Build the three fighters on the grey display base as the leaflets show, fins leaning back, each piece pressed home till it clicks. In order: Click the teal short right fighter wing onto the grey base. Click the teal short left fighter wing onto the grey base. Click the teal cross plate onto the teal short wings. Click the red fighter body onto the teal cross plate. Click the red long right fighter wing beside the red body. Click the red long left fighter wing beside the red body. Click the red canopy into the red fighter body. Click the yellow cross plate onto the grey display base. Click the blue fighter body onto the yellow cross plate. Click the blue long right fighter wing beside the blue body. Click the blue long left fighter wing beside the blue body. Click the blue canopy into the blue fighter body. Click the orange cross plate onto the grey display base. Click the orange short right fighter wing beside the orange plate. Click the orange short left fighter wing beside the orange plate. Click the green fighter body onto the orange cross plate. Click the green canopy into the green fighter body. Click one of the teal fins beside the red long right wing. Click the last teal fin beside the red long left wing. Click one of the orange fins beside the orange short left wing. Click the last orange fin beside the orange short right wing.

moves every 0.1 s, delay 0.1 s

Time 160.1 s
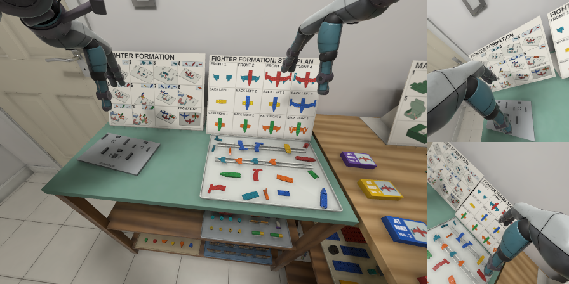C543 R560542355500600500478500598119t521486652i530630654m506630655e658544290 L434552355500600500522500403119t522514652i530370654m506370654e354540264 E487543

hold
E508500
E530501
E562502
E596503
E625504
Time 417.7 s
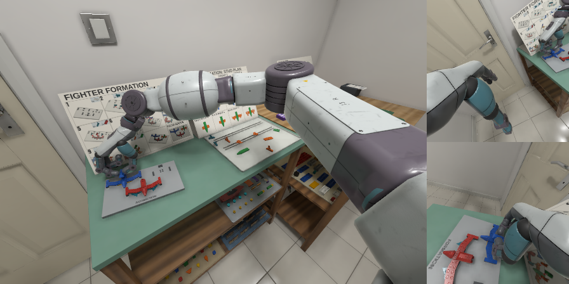C535 R423608349509597479405502469001t525543633i527573636m509555585e552537363 L380554258500600500556500417119t522514652i530370654m506370654e361541133 E466536

R501507500
R501505500
R500504499
R500504499
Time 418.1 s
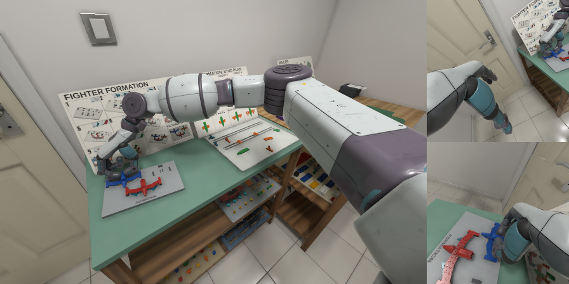C535 R423610350509598481407502464001t525543633i527573636m509555585e552539363 L380554258500600500556500417119t522514652i530370654m506370654e361541133 E466536

R500503500e499498500
R501502501
R501502500
Rm500500499
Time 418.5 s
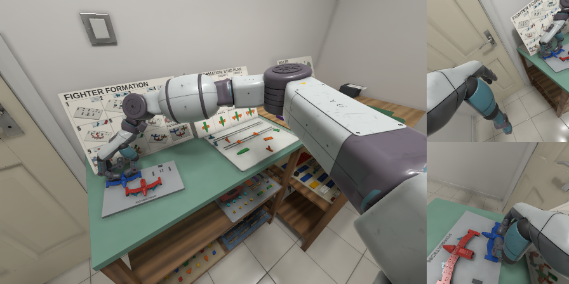C535 R423611350509598481407502464001t525543633i527574636m509555585e551539363 L380554258500600500556501417119t522514652i530370654m506370654e361541133 E466536

R499501500
Rt500503499
Ri501497499m500500499
R500501501t500504498i501496498m500500498
Rt500505498m500501497
R500501500m500500497
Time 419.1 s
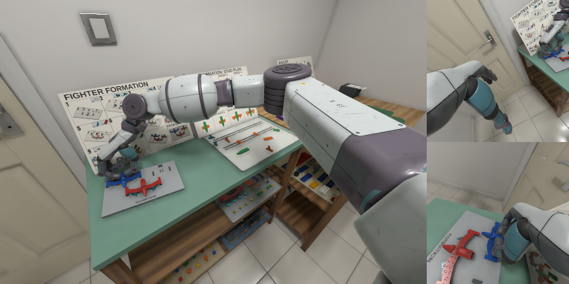C535 R423611350509598481407502464000t525543633i527573635m509555583e551539363 L380554258500600500556501417119t522514652i530370654m506370654e361541133 E466536

Rm500501497
Rm500500497
hold
hold
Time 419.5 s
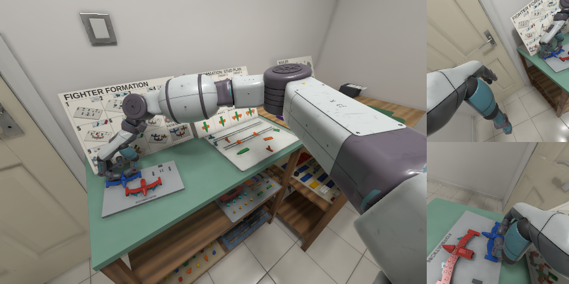C535 R423611349509598481407502464001t525543633i527573635m509556579e551539363 L380554258500600500556501417119t522514652i530370654m506370654e361541133 E466536

Rt501507498i501495498
R500500500t500505498i500496498
Rt500502499i500499499
Rt500499500i500501500
hold
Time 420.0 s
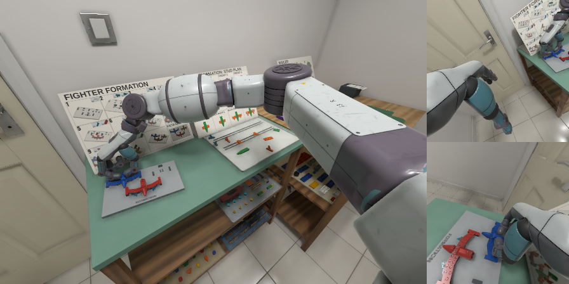C535 R423611349510598481407502464000t524543634i527573635m509555579e551539363 L380554258500600500556500417119t522514652i530370654m506370654e361541133 E466536

Rt500498500i500501500
Rt500498500i500502500
hold
Rt500499500i500502500m500499505
R500499500m500498509
R500497500m500498509
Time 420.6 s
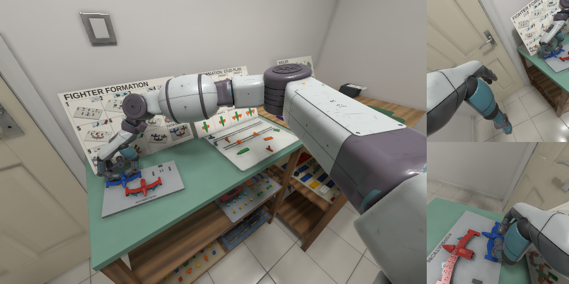C535 R423611349510598481407502464003t524541633i527575635m509554581e551539363 L380554258500600500556500417119t522514652i530370654m506370654e361541133 E466536

R500493500m500500508
R500490500m500501506
R500489500501500501500
R501492501504498505500
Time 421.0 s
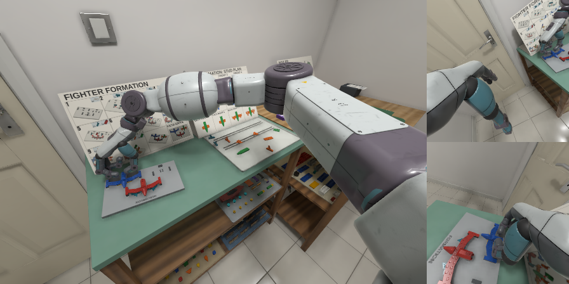C535 R423608349509598481407502464004t524541633i527576635m509554591e552538363 L380554258500600500556500417119t522514652i530370654m506370654e361541133 E466536

R501497503508496509500t500502500i500499500e515496500
R502500504510496511500t500505500i500495500
R502500504510496510500
R501500502507497507500t500504500i500495500
